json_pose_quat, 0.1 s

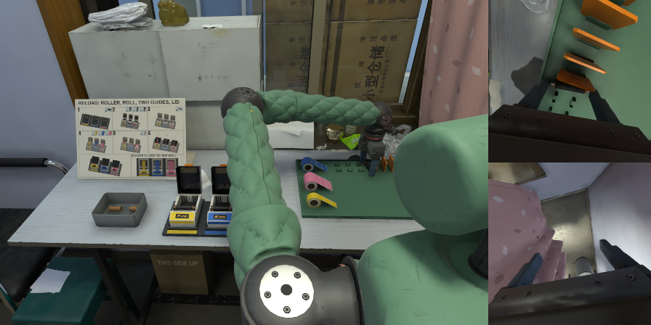R 755 -520 277, 0 0 -100, 0 -100 0, 110. L 813 -101 19, 0 1 -100, -99 -14 -1, 79. Base. Camera -219 263 726, 83 8 -56, 6 -100 -4
{"right": {"position": [0.755, -0.520, 0.277], "rotation": [0.001, -1.000, 0.000, 0.001], "gripper": 0.110}, "left": {"position": [0.813, -0.101, 0.019], "rotation": [0.003, -0.755, 0.655, 0.000], "gripper": 0.079}, "base": [0.000, 0.000, 0.000]}

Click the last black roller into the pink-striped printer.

{"right": {"rotation": [0.000, -1.000, 0.000, 0.001]}, "left": {"position": [0.813, -0.100, 0.020], "gripper": 0.039}}
